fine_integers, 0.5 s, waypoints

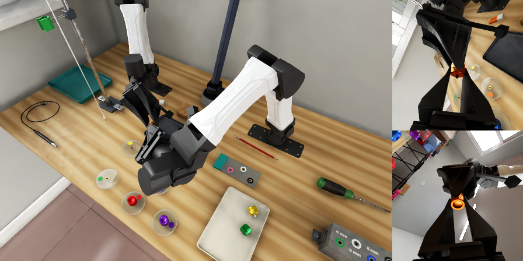R 349 -14 172, 68 73 12, -67 54 50, 24. L 358 -2 174, -23 -92 -31, -36 38 -85, 24. Camera 618 312 634, -53 -35 -77, -54 84 -1
34935,-1378,17159,-2233,15318,10912,2362,35801,-156,17424,2363,-22489,15430,2366

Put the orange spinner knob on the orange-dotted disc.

34879,-1418,17083,-2232,15321,10911,1362,35943,-194,17517,2303,-22497,15467,4766
